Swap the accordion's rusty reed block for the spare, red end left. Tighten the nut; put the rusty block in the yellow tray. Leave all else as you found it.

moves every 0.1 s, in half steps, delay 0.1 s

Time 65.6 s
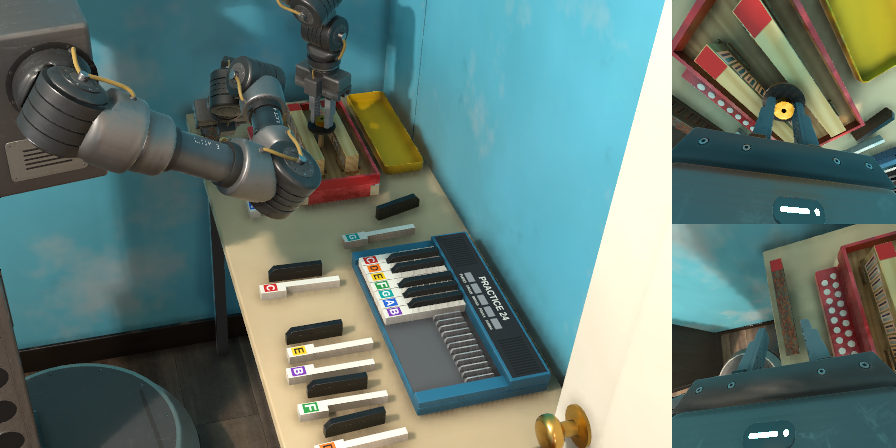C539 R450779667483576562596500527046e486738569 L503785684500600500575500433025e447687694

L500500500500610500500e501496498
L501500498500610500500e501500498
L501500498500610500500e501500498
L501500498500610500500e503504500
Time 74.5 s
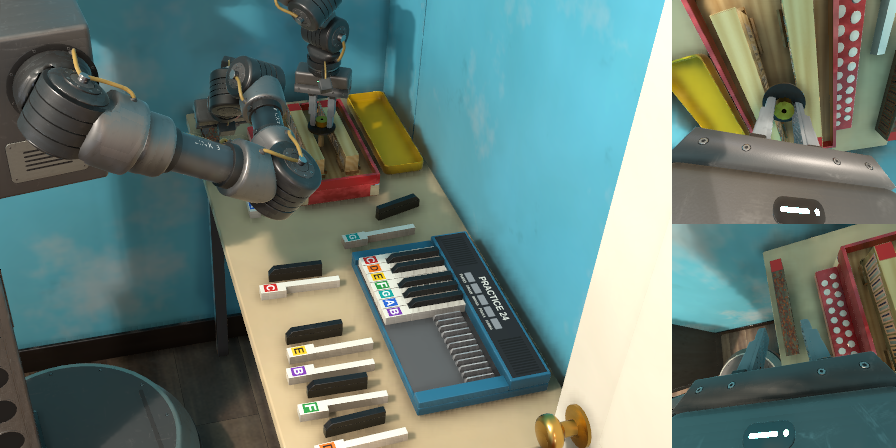C539 R450779667483576562596500527046e486739569 L503786684500600500402500518025e448685692

hold
hold
L500496497
hold
hold
L500496497500500500511
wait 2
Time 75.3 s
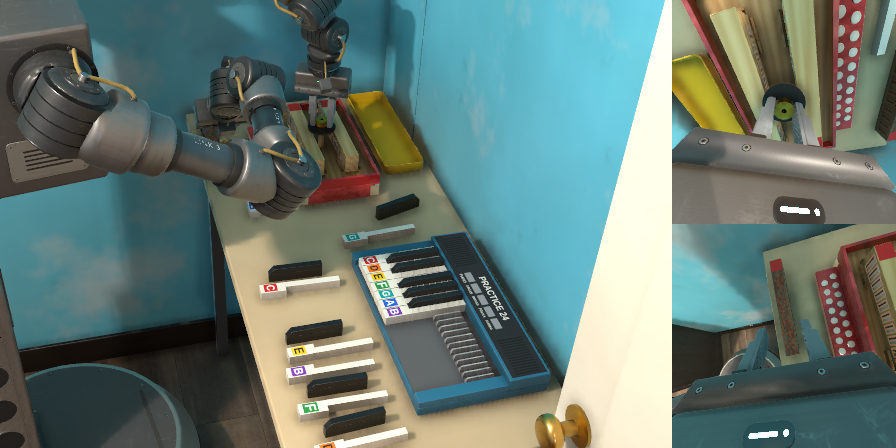C539 R450779668483576562596500527046e486739569 L503785684500600500402500518031e448685692

hold
L500500500500476500500
L499502502500436500500
L499502502500404500500
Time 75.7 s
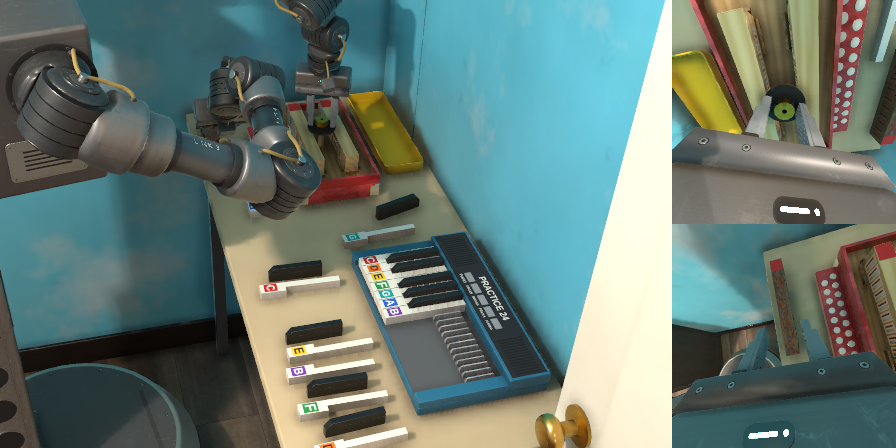C539 R450779667483576562596500527046e486739569 L503785684500600500400500507036e448685692

L499500502500390500500
L500500500500388500500
L500500500500388500500
L500500500500390500500
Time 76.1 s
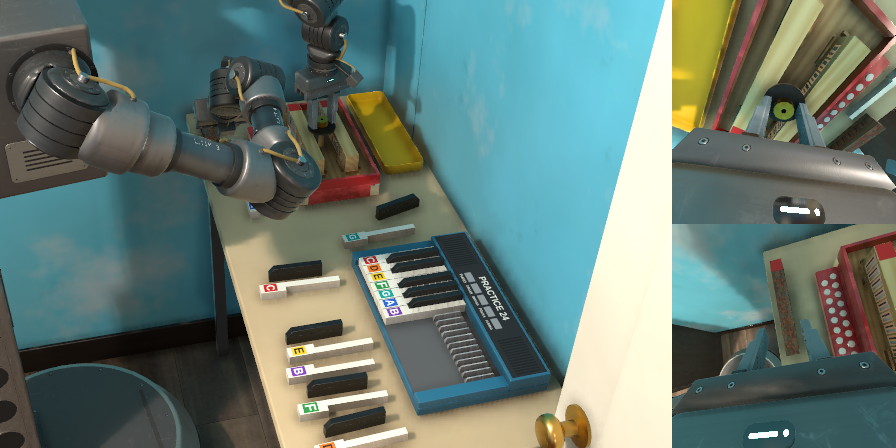C539 R450779667483576562596500527046e486739569 L503785684500600500423500436036e447690694

L500500500500390500500
L500500500500390500500e502514501
L500500500502388501500e500504497
Re499498502 L498500499502388501500
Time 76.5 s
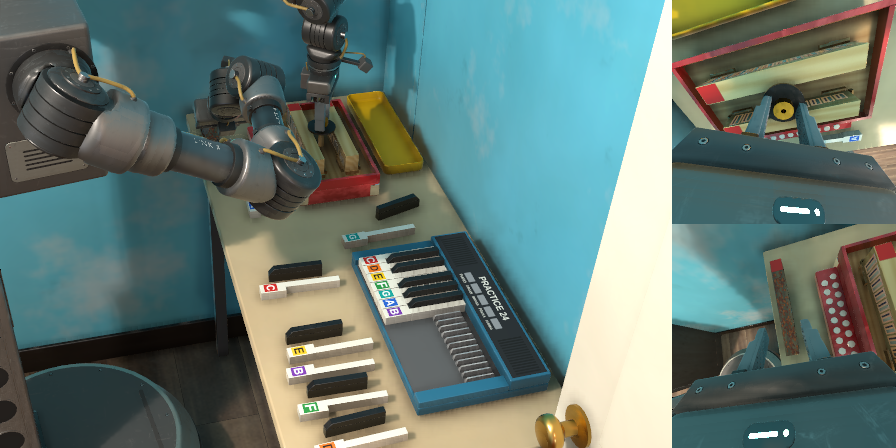C539 R450779668483576562596500527046e486739569 L503785684500600499491499400036e447694696

L498500499500388500500e502502501
L502496501500388500500e498496499
L497502500500390500500e502502501
L500500500500390500500e499500502
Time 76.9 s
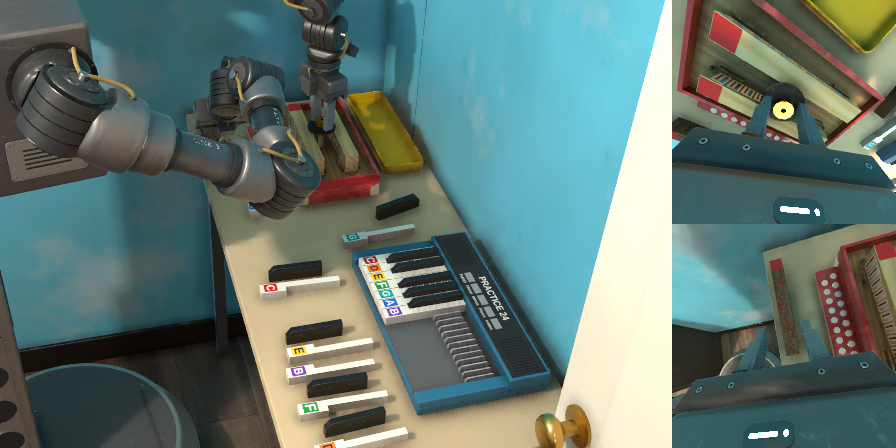C539 R450779667483576562596500527046e486738569 L503785684500600500564500423036e447694695

L500500500500390500500e502498501
L500500500500388500500e503496500
L500498500500388500500
L500498500500390500500e499504502
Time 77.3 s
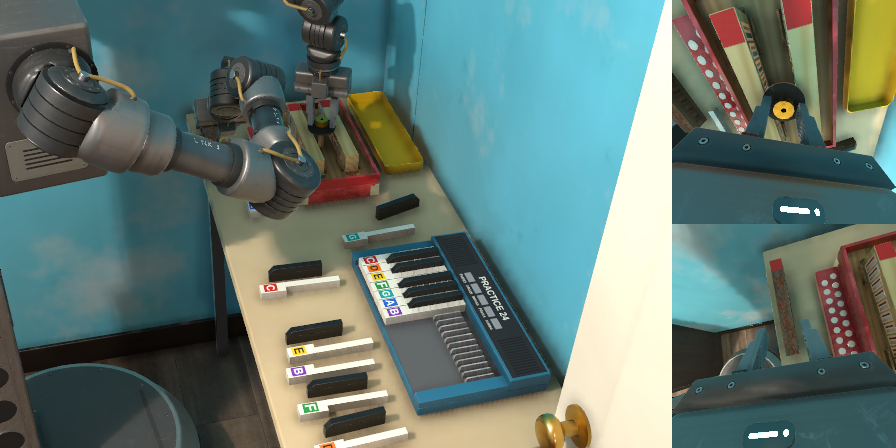C539 R450779667483576562596500527046e486739569 L503785684500600500600500491036e447694695

L498500499500390500500e502500501
L500500500500388500500e503496500
L500500500500388500500e501498498
L500500500500388500500e501498498
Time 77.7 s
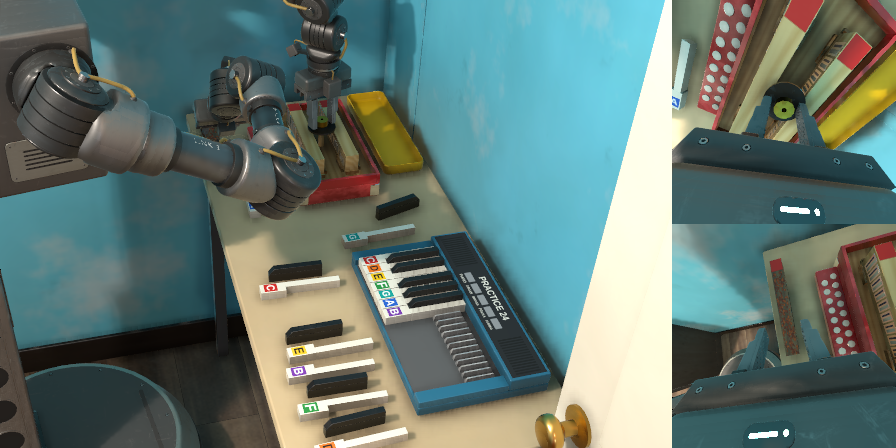C539 R450779667483576562596500527046e486739569 L503785684500600500577500564036e446694696

L498500499500388500500
L498500499500388500500e500502500
L500500500499388502500e501498496
L500498500500390500500
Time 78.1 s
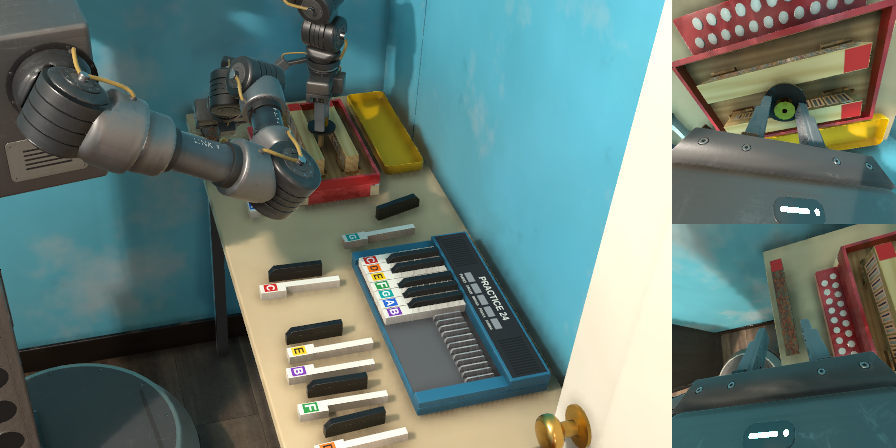C539 R450779668483576562596500527046e486739569 L503785684500600500509500600036e446695696

L500498500500390500500e500512500
L500500500500412500500
L500500500500454500500
hold
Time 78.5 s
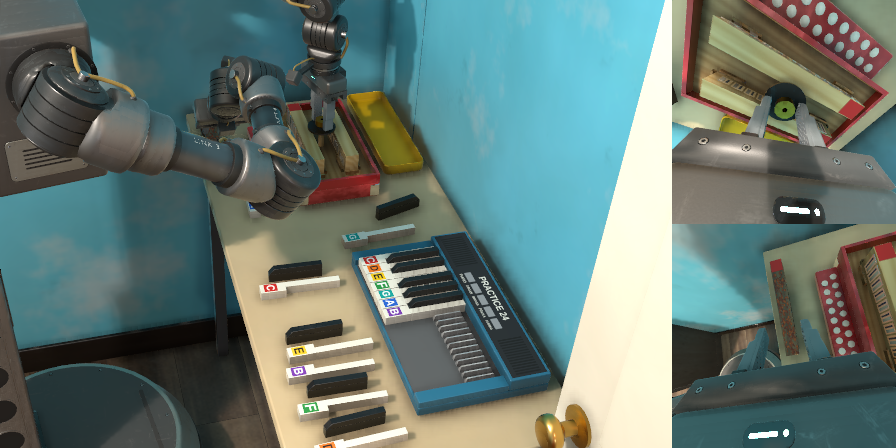C539 R450779667483576562596500527046e486738569 L503785684500600500445500583036e447696695

hold
L498500499500500500464
hold
hold
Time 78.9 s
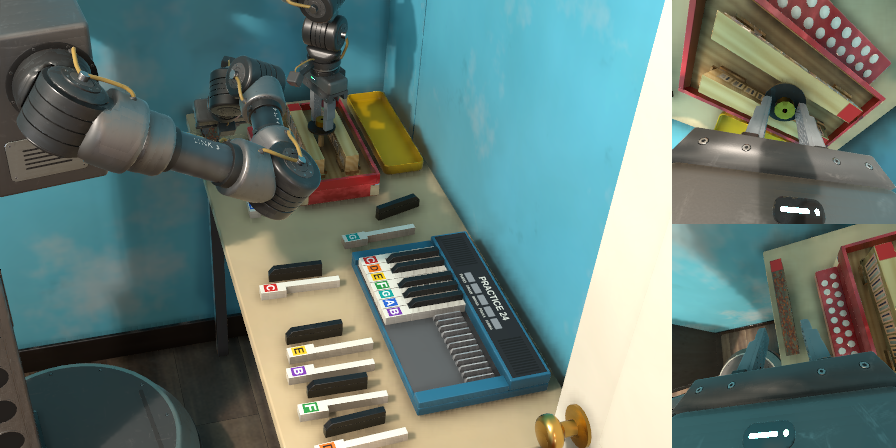C539 R450779667483576562596500527046e486739569 L503785684500600500443500582028e446697695

hold
hold
hold
L501500498500524500500
L501500498500566500500e503476497
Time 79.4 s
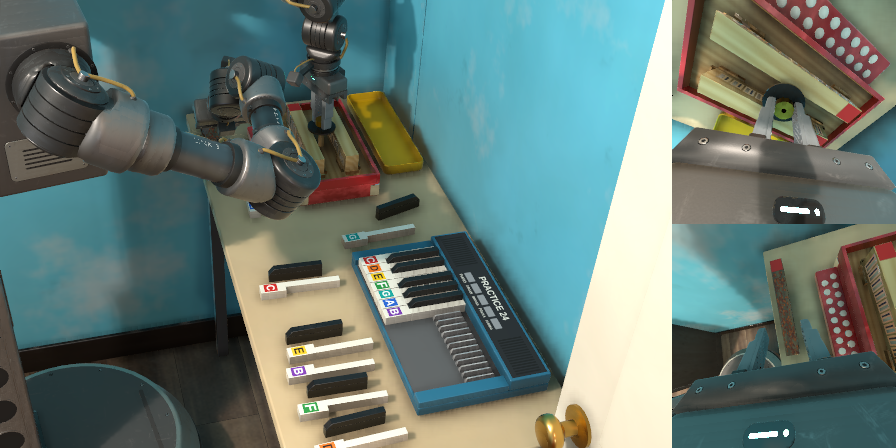C539 R450779667483576562596500527046e486739569 L502785684500600500444500583025e446697695

L501500498500598500500
L501500498500610500500
L501500498500612500500
L501500498500612500500
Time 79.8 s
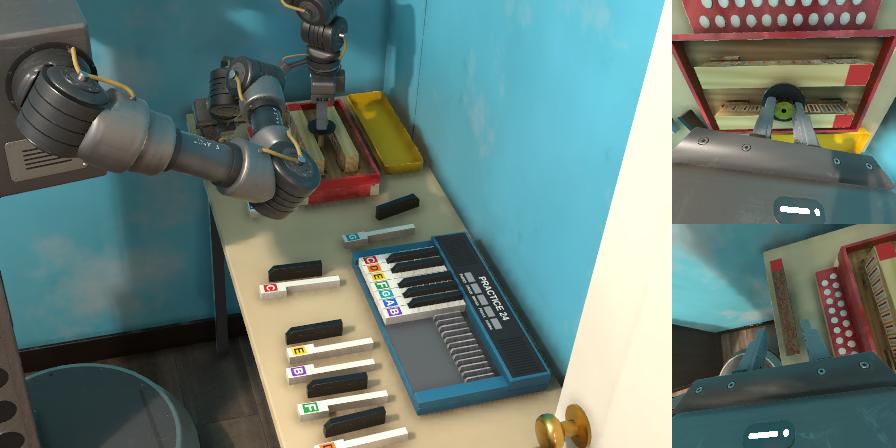C539 R450779667483576562596500527046e486739569 L502785684500600500518499598025e447691695

L501500498500610500500
L501500498500612500500
L501500498500612500500
L501500498500612500500e501490496
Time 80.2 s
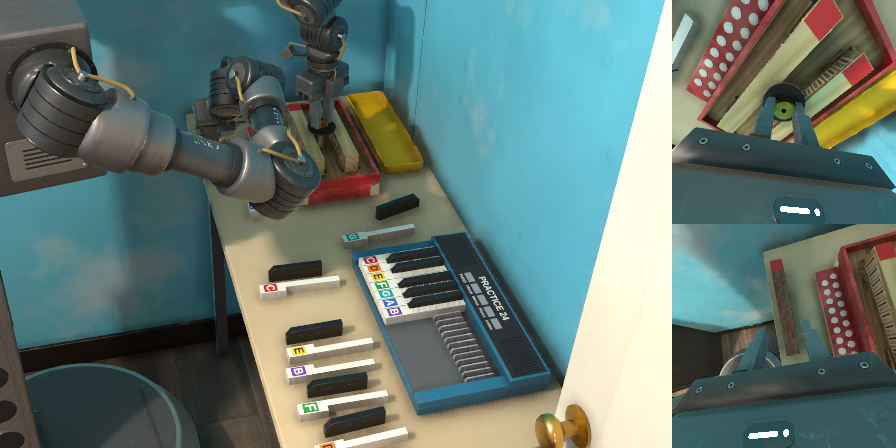C539 R450779667483576562596500527046e486739569 L502785684500600500582500557025e447687694

L501500498500610500500e500502500
L500500497500612500500e502506501
Re500500500 L500500497500610500500e501504498
L500500497500612500500e501502498
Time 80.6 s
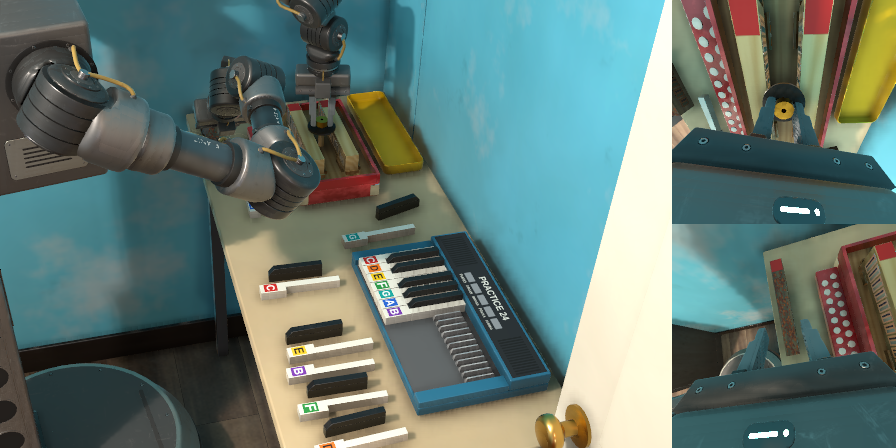C539 R450778668483576562596500527046e486738569 L503785684500600500600500492025e447687694

Re503506503 L500500497500612500500e501502496
L500500497500610500500e498500499
L500500497500610500500e503500500
L500500497500612500500e503498500
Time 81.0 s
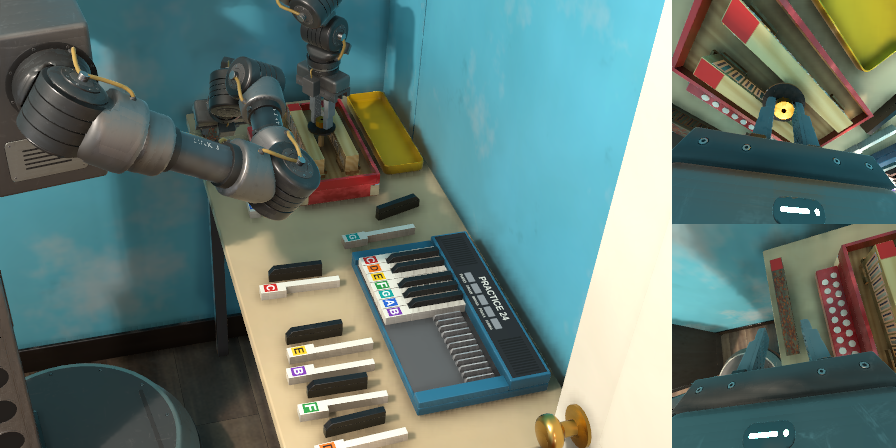C539 R450779667483576562596500527046e486739569 L503785684500600500565500424025e448687694

L500500497500612500500e501504498
L500500497500612500500
L500500497500610500500e503502500
L498500499500612500500e500502500
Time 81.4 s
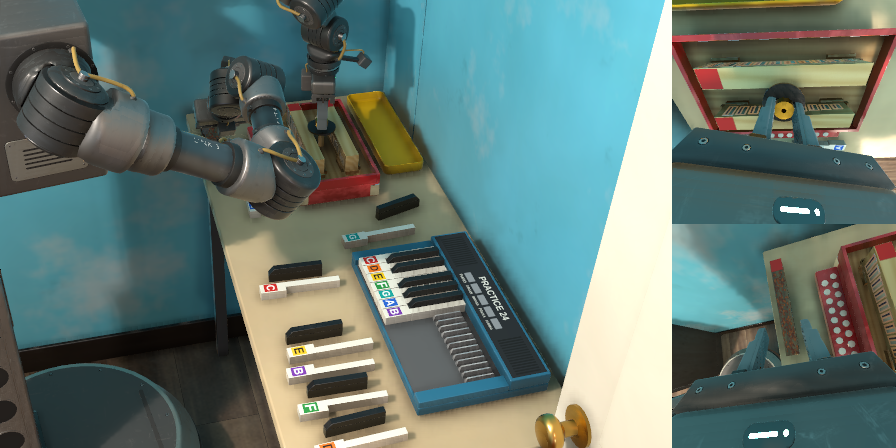C539 R450779668483576562596500527046e486739569 L503785684500600500492500400025e448687694

L498500499500612500500e499506502
L498500499500612500500e500502500
L500500500500610500500e501500498
L500500500500610500500e501500498
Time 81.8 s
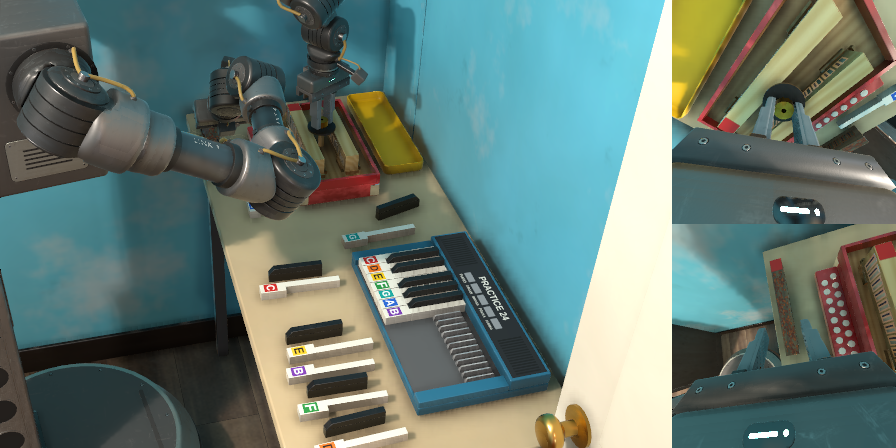C539 R450779667483576562596500527046e486739569 L503785684500600500424500436025e448687694

L500500500500612500500e501498498
L501500498500612500500
L500500500500588500500
L500500500500546500500
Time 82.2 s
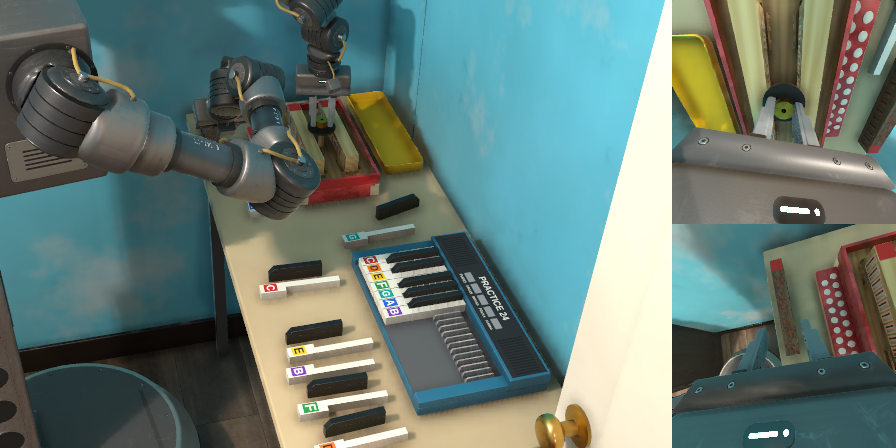C539 R450779667483576562596500527046e486739569 L502785684500600500401500513025e448685692

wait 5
L500502500
hold
hold
L500502500500500500511
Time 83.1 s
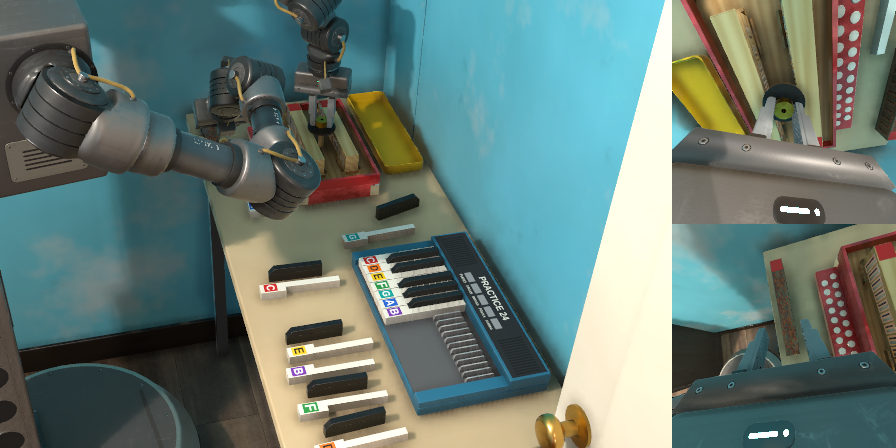C539 R450779667483576562596500527046e486739569 L502785684500600500402500519025e448685692

hold
hold
hold
L501498498500476500500
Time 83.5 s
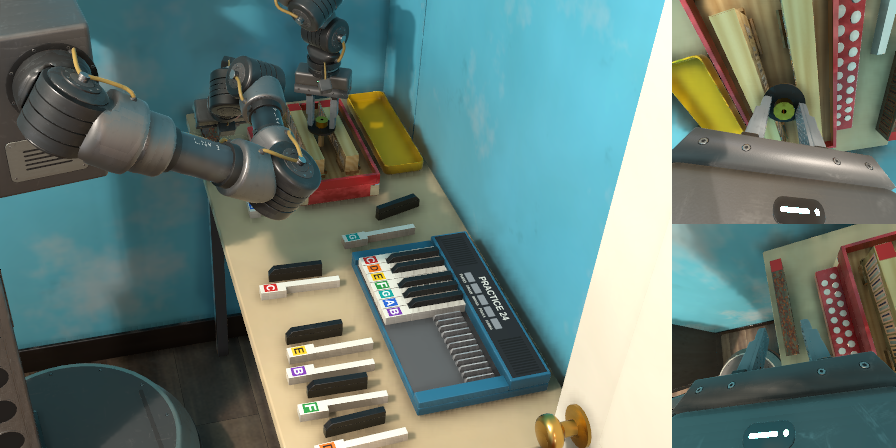C539 R450779667483576562596500527046e486739569 L503786684500600500402500519036e448685692

L501498498500434500500
L500500500500402500500
L499500502500390500500
L499500502500388500500
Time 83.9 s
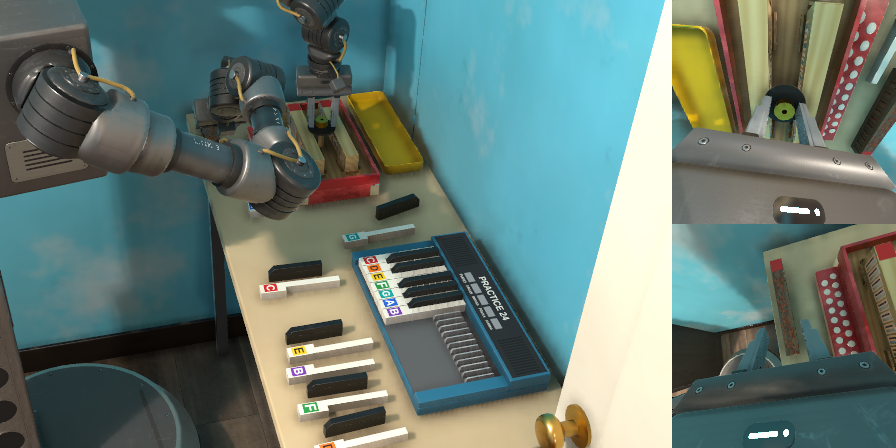C539 R450779667483576562596500527046e486739569 L503786684500600500402500481036e448688693

L500500500500390500500
L498500499500390500500
L500500500500388500500
L500500500500388500500
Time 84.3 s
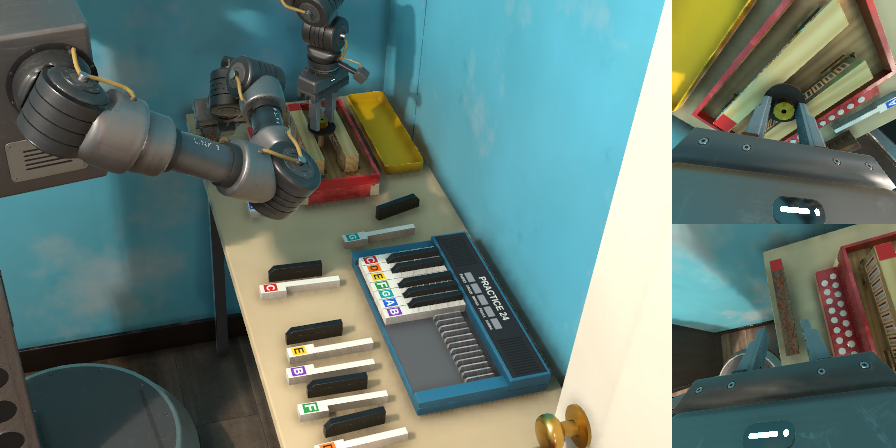C539 R450779667483576562596500527046e486739569 L503786684500600500453499412036e447694695

L500500500502390501500e500508497
L500500500502390501500e501498496
L500498500500390500500e499496502
L500498500501390498500e502496501
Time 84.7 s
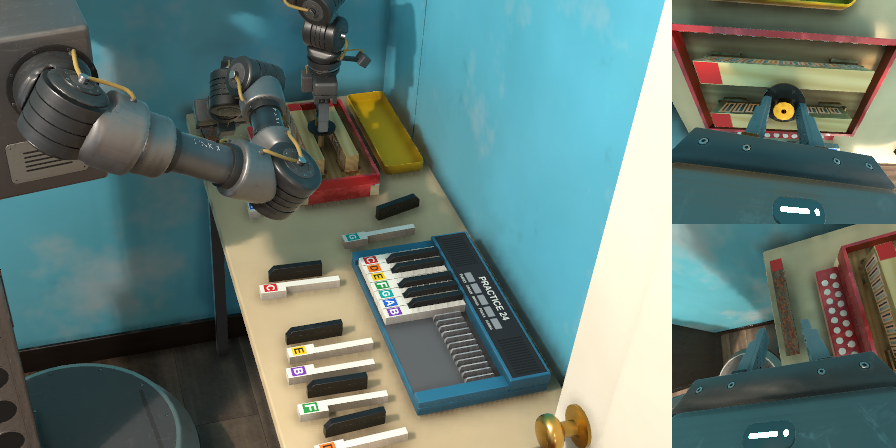C539 R450779667483576562596500527046e486739569 L503786684500600500520500402036e447695695

L497502500500390500500e502496501
L498502499500390500500
L500500500500388500500e502504501
L500500500500388500500e503496500
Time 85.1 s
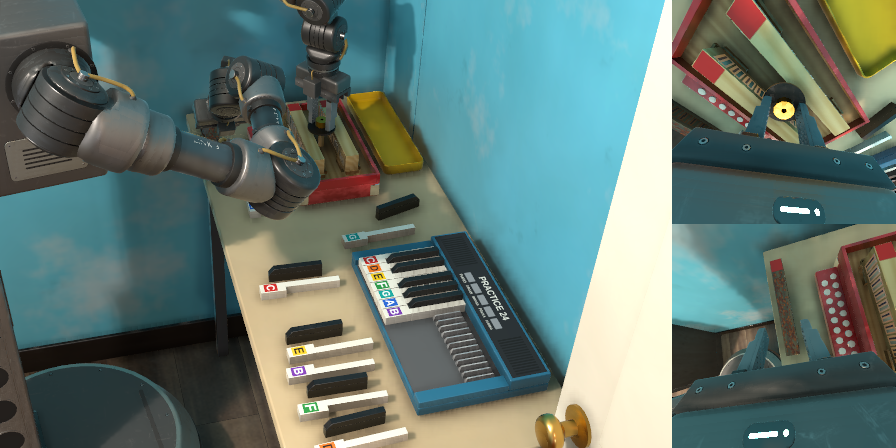C539 R450779667483576562596500527046e486739569 L503786684500600500588500453036e447695696

L500498500500390500500
L498498499500388500500e503498500
L498500499500390500500e500498500
L500500500500390500500e504496498
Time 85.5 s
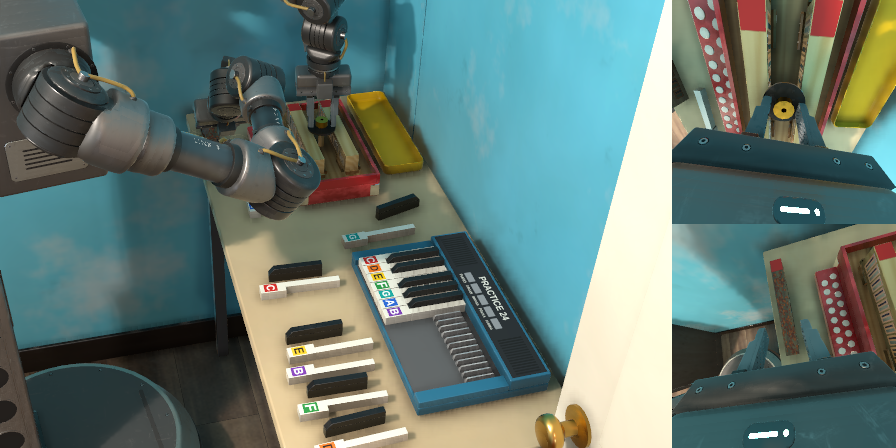C539 R450779667483576562596500527046e486739569 L503786684500600500598500520036e447695696

L500500500500388500500
L500498500500388500500e504502498
L500500500500388500500e503498497
L500500500500390500500e503494497
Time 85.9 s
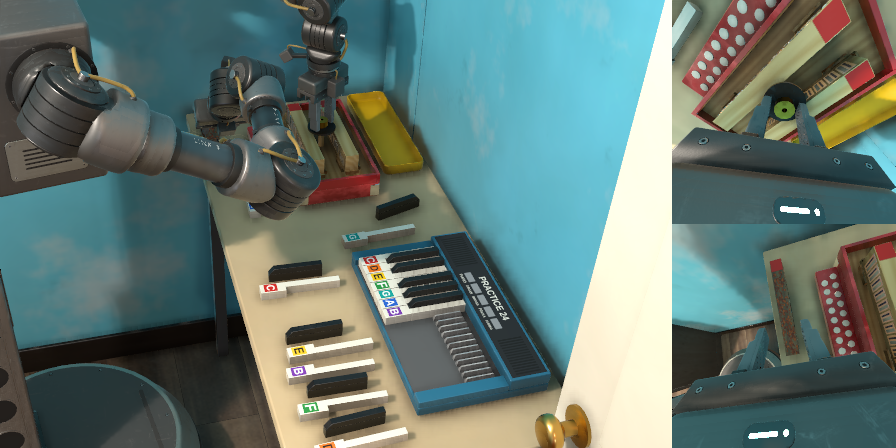C539 R450779667483576562596500527046e486739569 L503786684500600500547500588036e447695695

L498500499500390500500e500500500
L500498500500388500500e498498499
L500500500500388500500
L500500500500412500500
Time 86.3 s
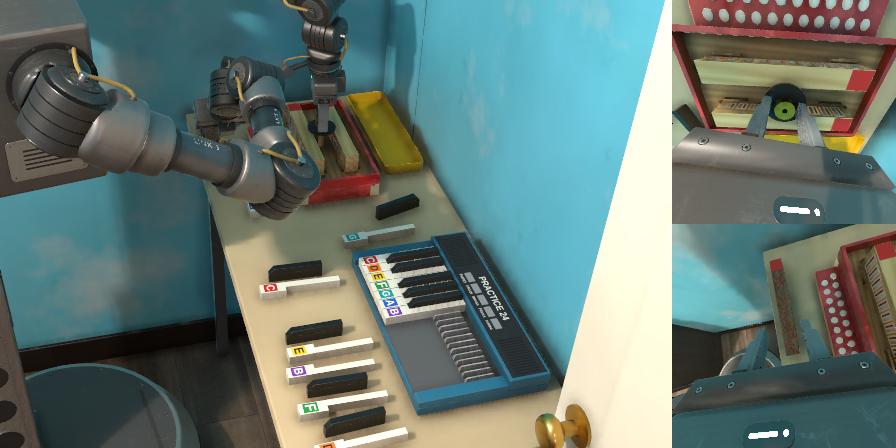C539 R450779667483576562596500527046e486738569 L503785684500600501471499596036e447695695

L498502499500454500500
hold
L500498500
L500498500498500499464
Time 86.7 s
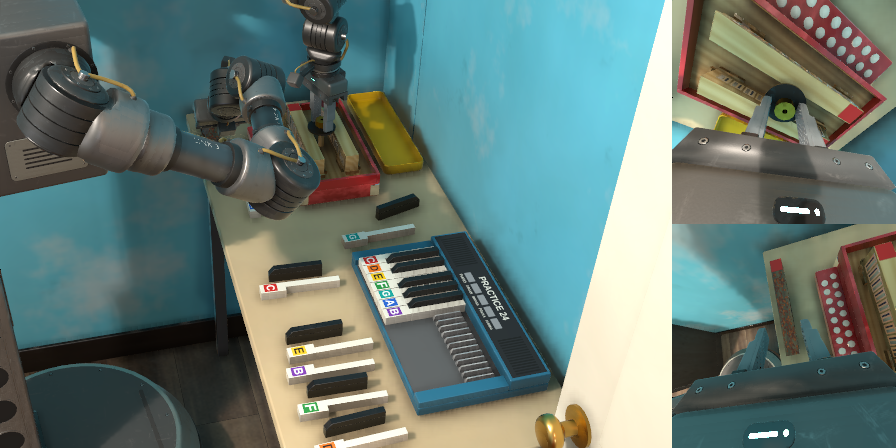C539 R450779667483576562596500527046e486739569 L503786684500600500444499583036e447697695

hold
L500500500500500500500
hold
hold
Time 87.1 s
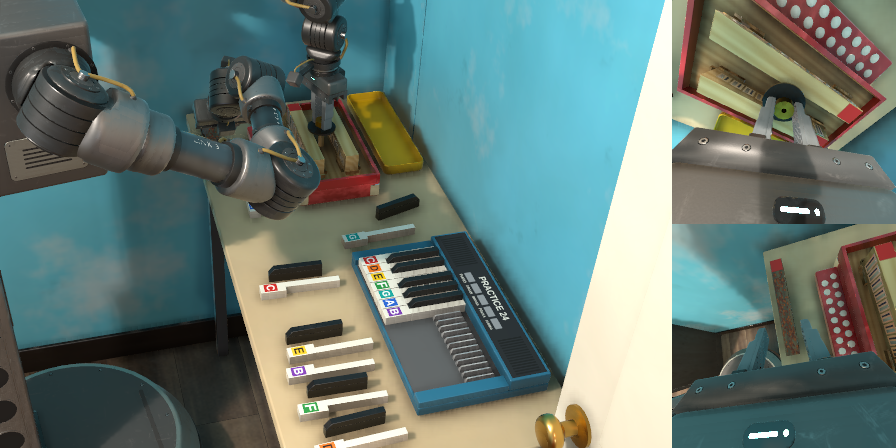C539 R450779668483576562596500527046e486739569 L503786684500600500443500582025e446697695

hold
L500500500500524500500e503488500
L501500498500566500500
L501500498500598500500
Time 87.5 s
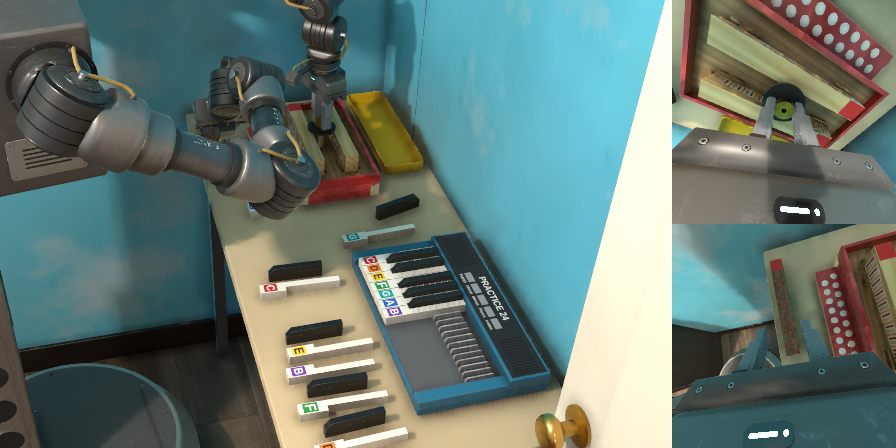C539 R450779667483576562596500527046e486739569 L503786684500600500453500588025e447696695

L501500498500610500500
L501500498500610500500
L501500498500610500500e504472493
L501500498500610500500
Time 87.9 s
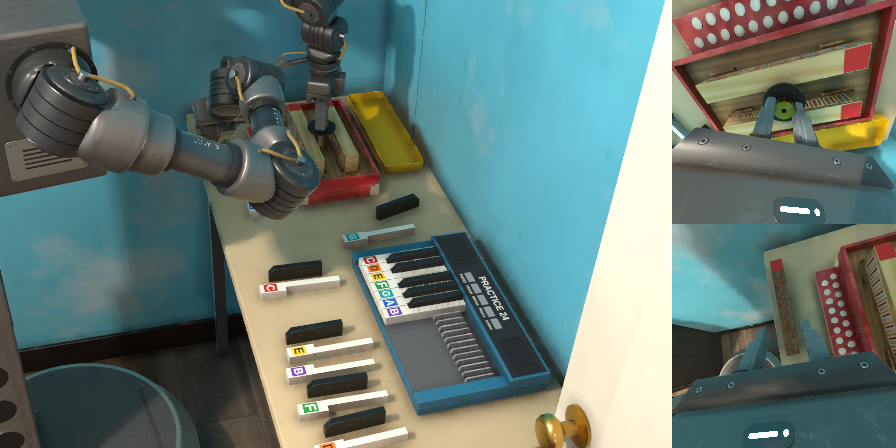C539 R450779667483576562596500527046e486739569 L503786684500600500527500596025e447692695

L500500500500612500500
L501500498500610500500e503492497
L501500498500612500500e501500498
L501500498500612500500e503502500
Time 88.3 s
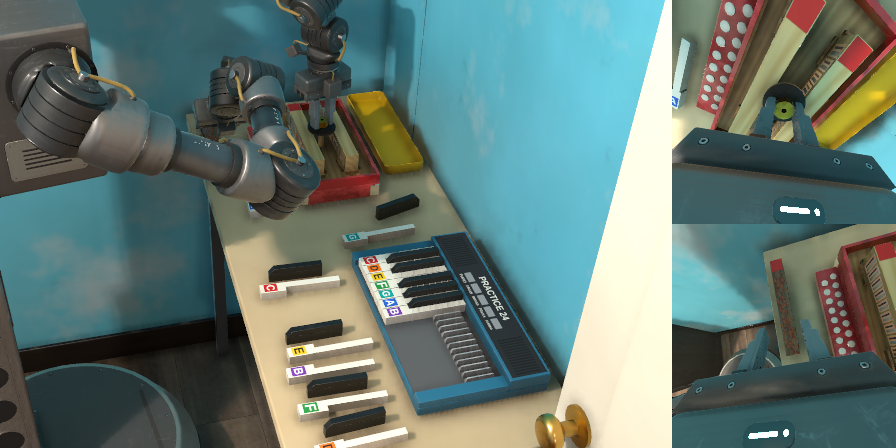C539 R450779668483576562596500527046e486739569 L503786684500600500592500540025e448688694

L501500498500610500500e503502500
L501500498500610500500e500504500
L501500498500612500500
L501500498500612500500e504496498
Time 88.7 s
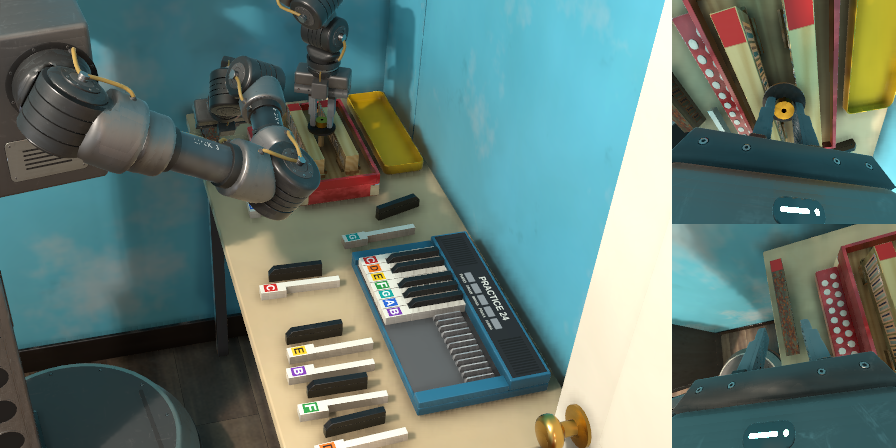C539 R450779667483576562596500527046e486739569 L502786684500600500596500473025e448688694

L501500498500612500500e501500498
L501500498500610500500e500504500
L501500498500610500500e498504499
L501500498500610500500e500504500
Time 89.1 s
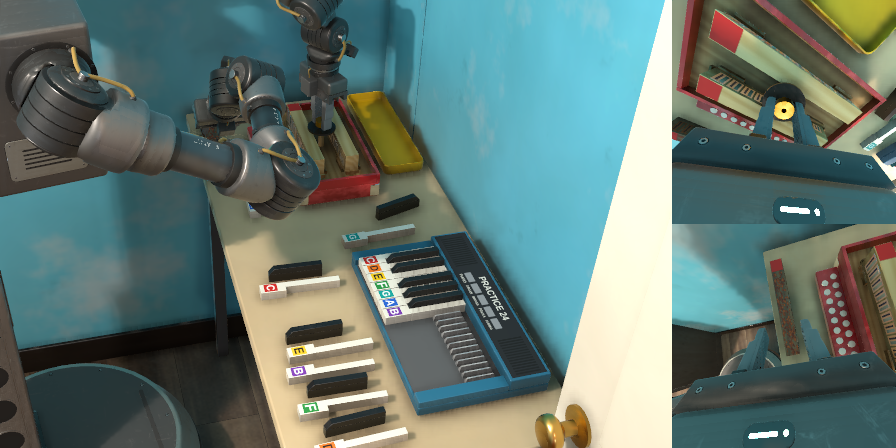C539 R450779668483576562596500527046e486739569 L502786684500600500549500413025e448687693

L501500498500612500500e500504500
L501500498500612500500
L501500498500612500500e500498497
L501500498500610500500e500506500
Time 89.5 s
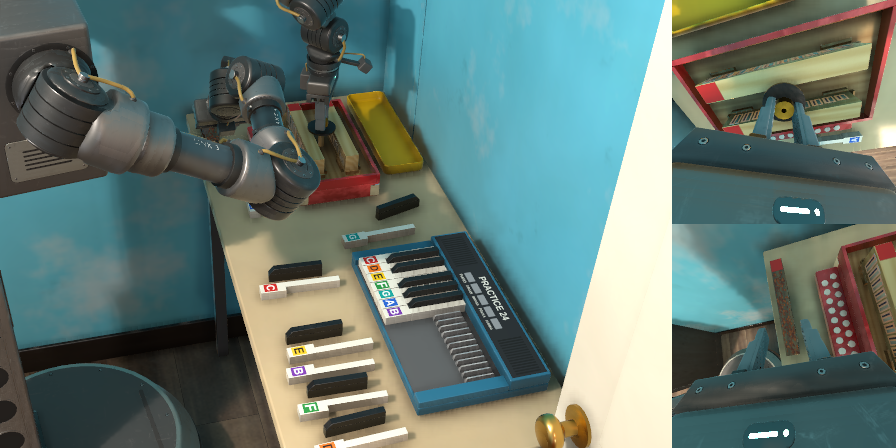C539 R450779668483576562596500527046e486739569 L502786684500600500473500404025e448687693

L501500498500612500500
L501500498500612500500e503500500
L501500498500610500500e502504501
L501500498500610500500e499506502
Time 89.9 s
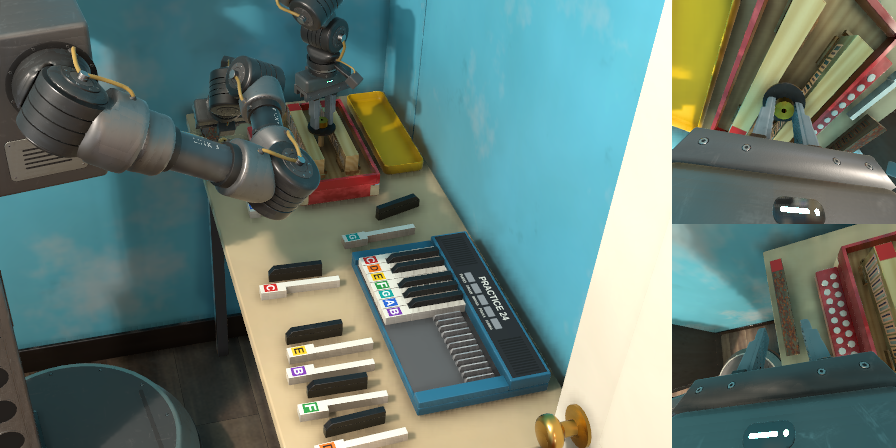C539 R450779667483576562596500527046e486739569 L502786684500600500413500451025e448687693

L501500498500612500500
L501500498500588500500
L501500498500546500500
hold
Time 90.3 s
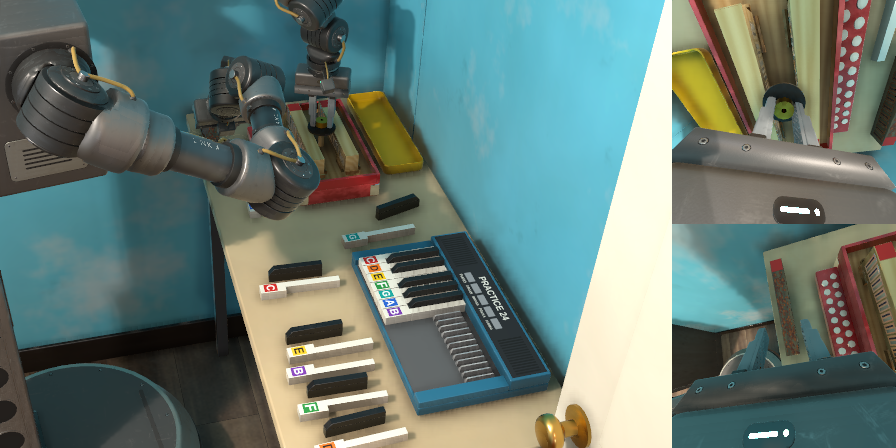C539 R450779667483576562596500527046e486739569 L503786684500600500401500516025e448686693

hold
L501500498500500500511
hold
hold
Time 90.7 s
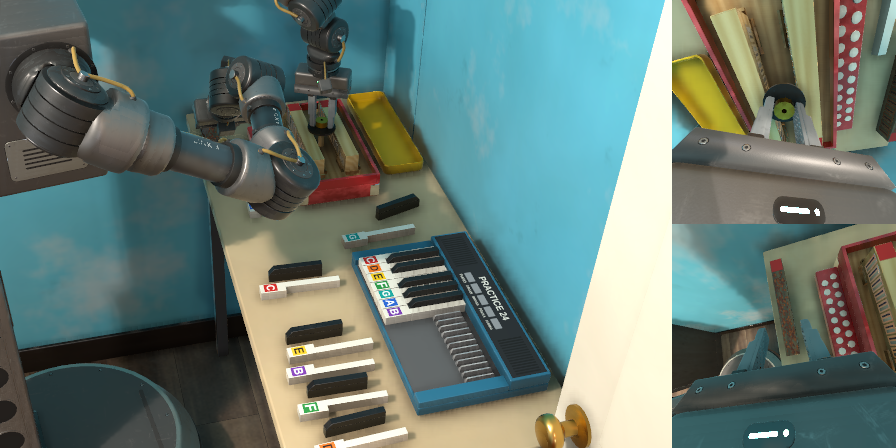C539 R450779667483576562596500527046e486739569 L503786684500600500402500519035e448686693

hold
L499500502500492500500
L499500502500456500500
L500500500500416500500
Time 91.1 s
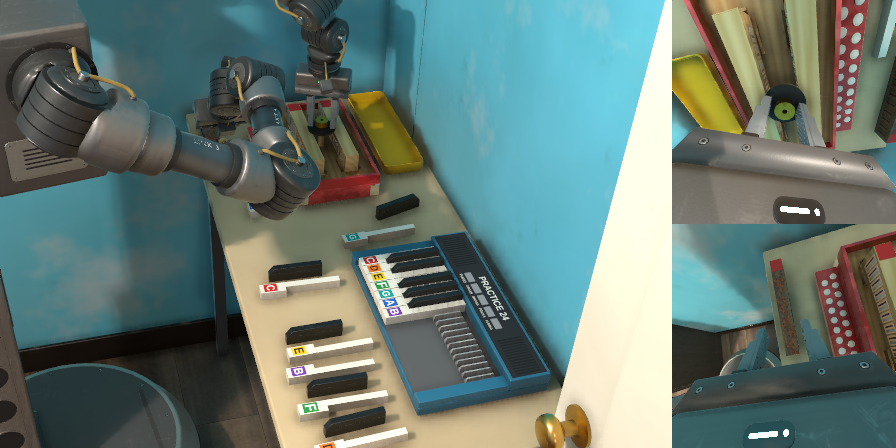C539 R450779667483576562596500527046e486739569 L503786684500600500401500514036e448686693

L500500500500394500500
L499500502500388500500
L497500500500390500500
L498500499500388500500
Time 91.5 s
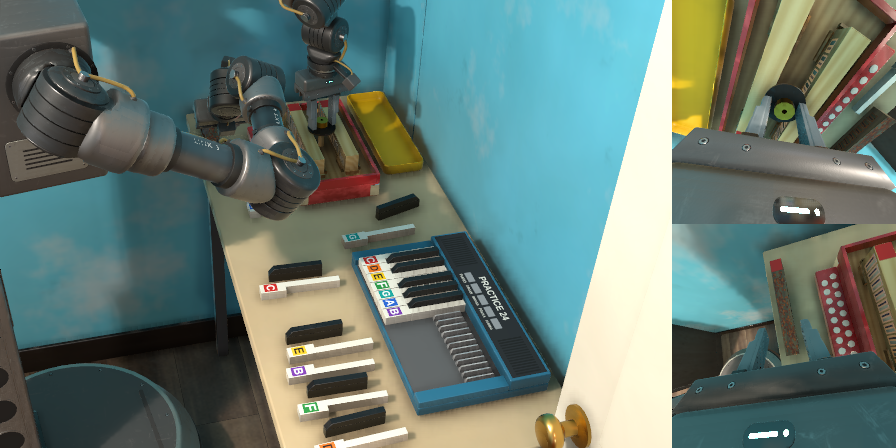C539 R450779667483576562596500527046e486739569 L503786684500600500417500444036e447690694

L500500500500388500500
L500500500500388500500
L500500500500390500500e499508502
L500500500500390500500e500500500
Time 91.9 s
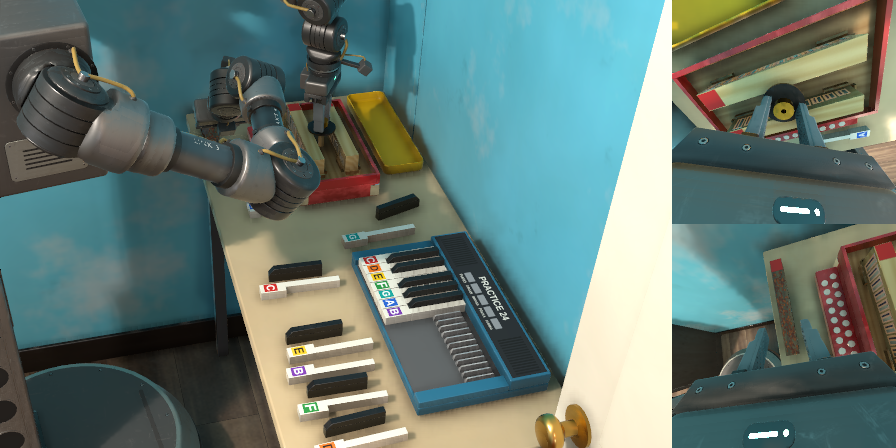C539 R450779667483576562596500527046e486739569 L503786684500600500482500402036e447695695

L500498500500390500500e500494500
L500498497500388500500e504496498
L500498500500390500500
L500500500500390500500e503502500
